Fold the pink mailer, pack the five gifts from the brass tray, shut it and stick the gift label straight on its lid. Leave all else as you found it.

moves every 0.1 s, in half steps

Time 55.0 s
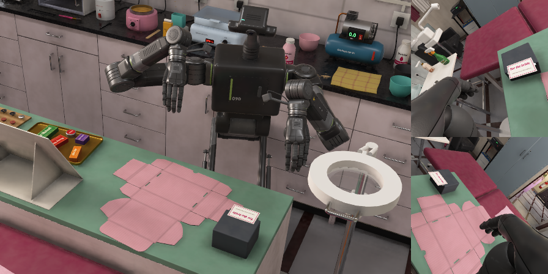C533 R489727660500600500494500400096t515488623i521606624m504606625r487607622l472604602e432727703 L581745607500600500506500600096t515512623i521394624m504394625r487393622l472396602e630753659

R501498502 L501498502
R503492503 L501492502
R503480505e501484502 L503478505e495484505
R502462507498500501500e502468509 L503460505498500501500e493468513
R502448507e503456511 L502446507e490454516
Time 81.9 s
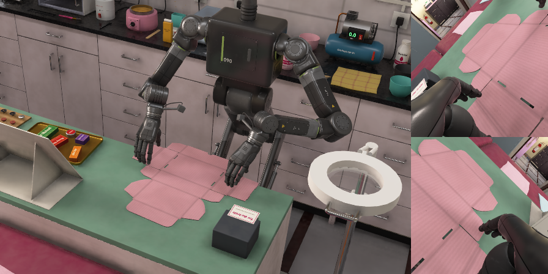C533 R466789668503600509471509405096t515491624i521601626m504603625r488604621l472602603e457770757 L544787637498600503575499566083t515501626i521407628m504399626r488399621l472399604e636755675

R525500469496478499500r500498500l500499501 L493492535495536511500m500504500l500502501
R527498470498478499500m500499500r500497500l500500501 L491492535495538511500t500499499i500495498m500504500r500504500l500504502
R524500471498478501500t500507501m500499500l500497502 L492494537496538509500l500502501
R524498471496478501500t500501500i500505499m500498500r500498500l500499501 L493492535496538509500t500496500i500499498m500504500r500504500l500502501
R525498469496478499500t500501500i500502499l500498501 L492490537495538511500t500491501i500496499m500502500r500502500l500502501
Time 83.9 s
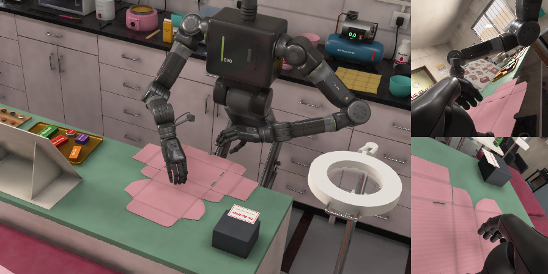C533 R491789638500600502545502411072t515505624i521592626m504590625r488591621l472592608e463761730 L535783676432573495573568506053t515487625i521418626m504420626r488420621l473418609e658754699

R516498479496484499500t500499500i500498500r500499500 L511546536t500497500i500501500m500501500
Ri500497500 Lt500501500
Rt500499500 Lt500500499i500501500m500499500
L498500499500500500500m500499500
Lt500499500
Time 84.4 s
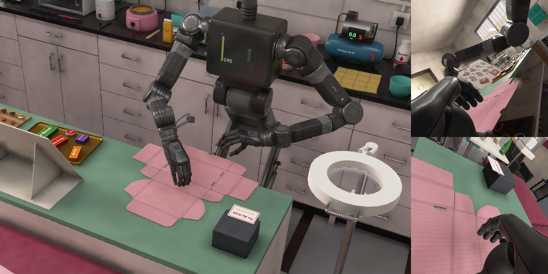C533 R493789635500600500552500414071t515504624i521590625m505589625r488590621l472591609e464759728 L536789681429571494570571506051t515486624i521420626m504420626r488420621l473418609e657761713

hold
R499504502 L496506499
R499526502 L492534492
R499542502 L485552479
R499538502 L478538465
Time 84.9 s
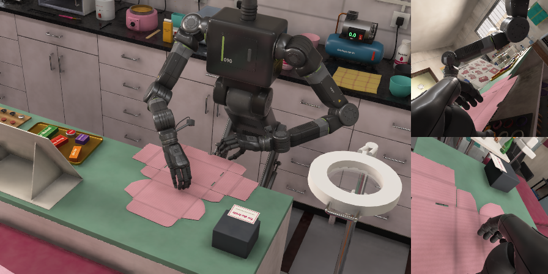C533 R493794635500600500552500414071t515504624i521590625m505589625r488590621l472591609e465761729 L535795679429570494570571506050t515485624i521420626m504420626r488420621l473418609e653765717

R498522501 L477502461500502500500e477510461
L484456473500506500500
R497514503m499501501 L491422485501512498500
Ri501500500 L491402485500514500500
L487400478500516500500t497498500
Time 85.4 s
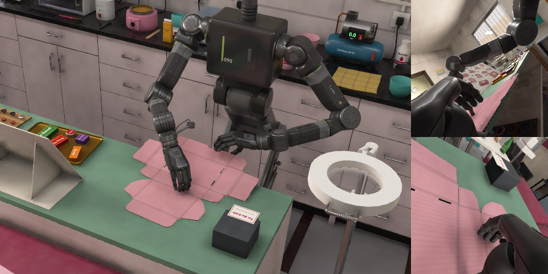C533 R493795635500600499552499414070t514504624i521590625m504589625r488590621l472591609e466761729 L532784673429570499570571502052t517487625i521420626m504420626r488420621l473418609e653761702

L482404473500518500500
Rm500502501 L478408465500518500500t496498500e483466423
L474412458500518500500
Rt501501501 L470416449500518500500t497498500
L466422441498518499500
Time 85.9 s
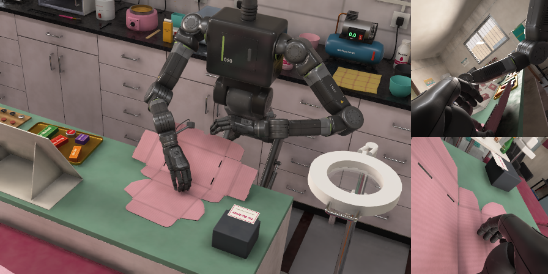C533 R493795635500600499552499414070t515504624i521590626m504588625r488590621l472591609e466761729 L526762664430570509570571491051t515486625i521420626m504420626r488420621l473418609e647754683

L471446453500514500500t498498499
Rt501501500m500503500 L498500499500500500500
Rt501500500i500499500m500501500 L525552546500486500500t499500500i500504500m500503500r500503500l500503500
R498514506502500501500t500505500i499497500m500499500 L537584564500480500500t501495500m500502500r500506500l500506500e565508575
Rt500510500i499494500m500498500 L539582564500482500500t501488499i500507499m500504499r500506500
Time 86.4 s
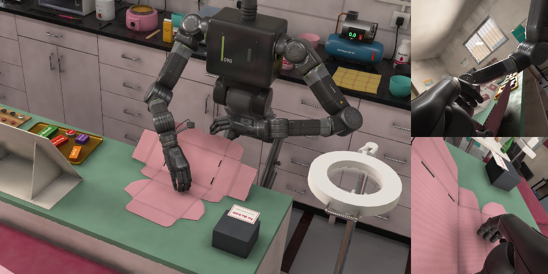C533 R493795635500600500552500414070t515504625i521589625m504588625r488590621l472591609e466761729 L528765666429570508570571493047t515484624i521423626m504422626r488422621l472421609e649754686

Rt500509500i500495500 L542560569500486500500t502477495i500510498m500505498
R497506503t501507500i500496500m500499500 L538526566498492499500t502476494i500513497m500508498r500502500
R497482503t500505500i500498500 L516486541500500500500t502475491i500515496m500510498r500506500l500505500
R495456503501502498500t500502500i500500501 L491460512500506500500t501487496i500510498m500508499r500507500l500507500
R485438502499506496500t500495500i500504500m500502500 L470458494t498515506i500495503m500499502r500502500l500503500
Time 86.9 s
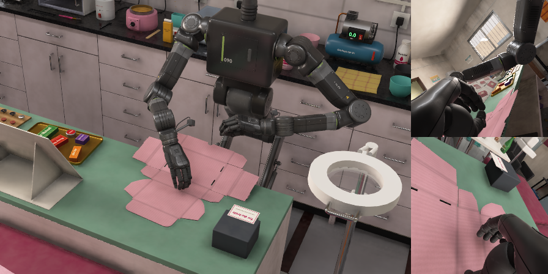C533 R493791635500600500551500414062t515510625i521586626m504588625r488590621l472591609e465760728 L534769678429570504570571496000t517452616i521441622m504433623r488431621l472428609e658751695

R471444507503512490500t500494500l500501500 L462472488t498516508i500495503m500501502r500504500l500505500
R453456512504520485500r500501500 L453490481501498498500t498512506i500498502m500502502r500505500l500505500e463504453
R442466516505528481500t500497500i500502500 L448506476500494500500t499500502i500503501m500507501r500505500e457514460
R435472518506532479500i500501500 L447516474500490500500i500503500m500505500r500505500l500505500e456522472
R435472518506530477500i500501500m500501501l500502499 L451522475500490500500t500496500i500505500m500506500r500505500l500505500e455528484
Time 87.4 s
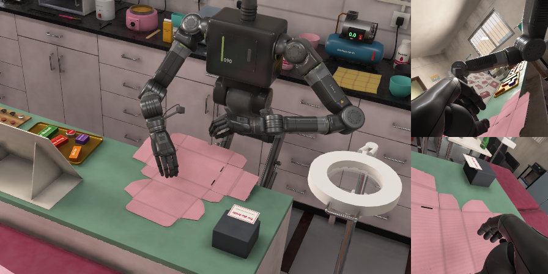C533 R482781638513599502534497406072t515504625i521590626m504590625r488591621l472591609e459759731 L523767672429570502570571498014t515466625i521438626m504437626r488437621l472435609e649753685

R433472519506532477500r500501500 L454528478500490500500t501497499i500502499m500502499r500506500l500505500
R433472519506532477500t500499500i500501500m500501500 L456534478500490500500t501490497i500505499m500503499r500506500l500506500
R435472518506532477500 L456536478498488499500t500497500i500503500m500503500r500502500l500503500
R435472518506532477500t500499500m500501500r500501500l499504499 L456538478498488499500t500498501m500504501r500505500l500505500
R437474518506530479500 L458538480500490500500t499500501i500503500m500504500r500505500l501505500
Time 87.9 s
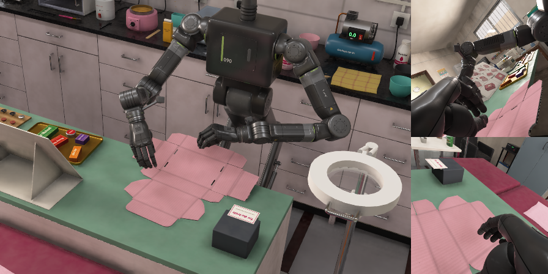C533 R466774642534594501506498400074t515503625i521591626m504591625r488592621l473590609e454759737 L511776666429571495570571504003t515460624i521443625m504442625r488444622l472442609e637763685

R436480516505530483500 L462540480500492500500t500497500i500504500m500505499
R443498505502530494500 L476546483t500496500i500504500m500506500r500503500
R448516494503530505500 L487556486i500504500l500501500e485506496
R454526488503528511500 L495560486t500495498i500503499m500501499e482522520
R454528488503528513500 L496558491t501485494i500508497m500503498e476538543
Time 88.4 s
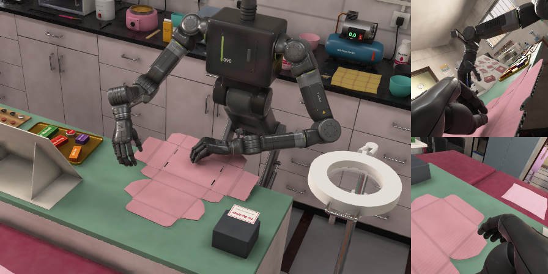C533 R452775642537593494480501402074t515502625i521591626m504592626r488592621l472594608e451759740 L505789661430571493570571507000t515458625i521447626m504449625r488449622l473447609e630767686

R451528489503528513500 L498550493t501486495e477538548
R457524491501524511500 L499538498t501496499i500503499m500501500e481528539
R474512495500514506500 L500520500e490514520
Lt501493497i499508498m500503499e498504508
R500500500 Lt502482491i498515494m501507497
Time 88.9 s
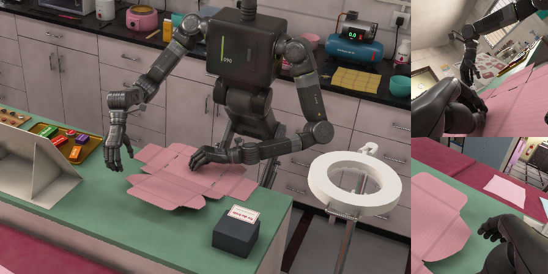C533 R443780640529595489465501406074t515502625i521591626m504592626r488592621l472594608e451759740 L504796660429570493570571507000t515452622i522444626m504448625r488449622l473447609e626773693

Lt504474485i498520491m501509495
Lt504476485i498519491
Lt503482490i500516493m500506496r500504500l500504500
Lt503487494i504515495m500505498
R502498499 Lt503492497i504512496m500503498
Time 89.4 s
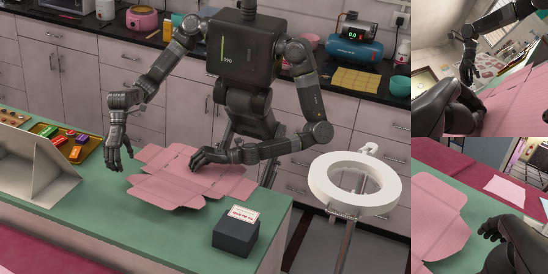C533 R443780640529595489465500406074t515502625i521591626m504592626r488592621l472594608e451759741 L504797660429570493570571507000t514450621i521445626m504448625r488452622l472450609e626773693

Lt502498500i500508497m500502499
Lt501500501i499506498m500501500
Lr500498499l500496500
hold
Lt501499500i499509497m501503499l500497500
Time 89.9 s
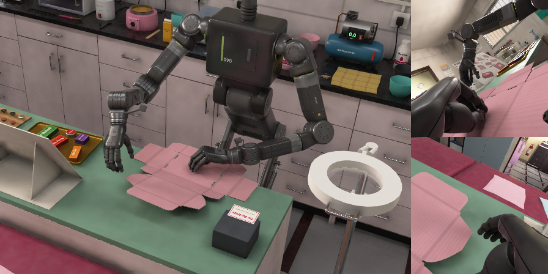C533 R443780640529595489465500406074t515502625i521591626m504592626r488592621l472594608e451759740 L504797660429570493570571507000t515450622i522443627m503447626r488451621l472448609e626773693

R497528495500502500500 Lt501498499
R491570485 Lt501497498i499510496
R498574485496502491500 Lt501495498m500503498
R506542491492500477500 Lt501494498i498511496m500504498
R515512498487498470500 Lt501499500i499508498m500502499l500504500
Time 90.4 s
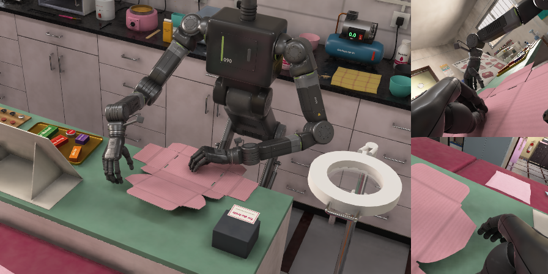C533 R444791637536592487464501407074t515502625i521591626m504592626r488592621l472594608e454761740 L504797660429570493570571507000t515450622i522444626m504448625r488450621l472447609e626773693

R519506499486496467500 Lt501500500i499507498
R521506497486492465500 Ll500501500
R522504494488490466500 Lt501499500i499508497l500497500
R522476502489492470500 Lt501497500i499509497m500503499l500497500
R521438516491496473500 Lt501496499
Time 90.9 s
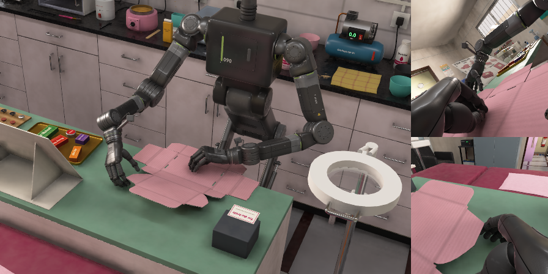C533 R450791636561577481470500405075t515502625i521592625m504592626r488592621l472594608e457763740 L504797660429570493570571507000t515449622i522444627m504447626r488450621l472448609e626773693

R520412532494496484500 Lt501496498i498510496m500504498
R526410544499494496500i501500500 L501504502t501500499i498508497m501503498l500504500
R533416554503490505500 Lt501501500
R537424562503488511500 Lm501502499
R544436570504484518500
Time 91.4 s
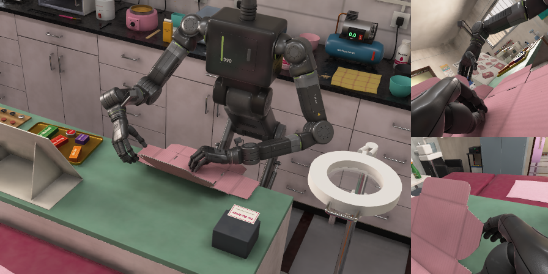C533 R456770647565574483475500403075t515502625i521592625m504592626r488592621l472594608e453764748 L504796660429570493570571507000t515450622i521444626m504447625r488450621l472451609e626773693

R550448575505482520500
R553466580505480522500
R554482585505478522500
R554502587505474522500
R554516587504472524500i502497501
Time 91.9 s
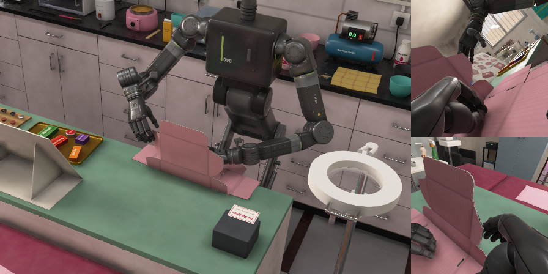C533 R468763668551586495491500400075t515502625i520593625m504592626r488592621l472594608e448765760 L504797660429570493570571507000t514450622i521444626m504447626r488450621l472451609e626773693

R549530579502472523500 Lt501499500m500503499l500496500
R544540570500472523500 Lt501498499i499509497
R529532545502478515500i501498500 Lt502497499m500503498
R514516518 Lt502495498i499510496m500504498
R485496477501490504500 Lt502497499i499509497m500503498
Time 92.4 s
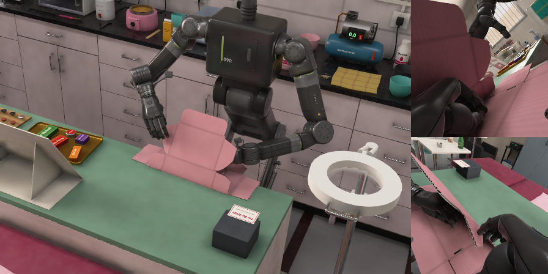C533 R476770683537593504509500400074t515502625i522590626m504592626r488592621l472594608e448766771 L504797660429570493570571507000t514450622i521444626m504448625r488450621l472448609e626773694

R458484439498482506500i500501500
R437482417498474508500 Lt502500500i499507498m501502499l500503500
R429490415499472510500i500501500
R419500431496470514500 Ll501499500
R413506452493470517500t500499500i500501500m500501500r500501500 Lt501498500i499509497m500503499
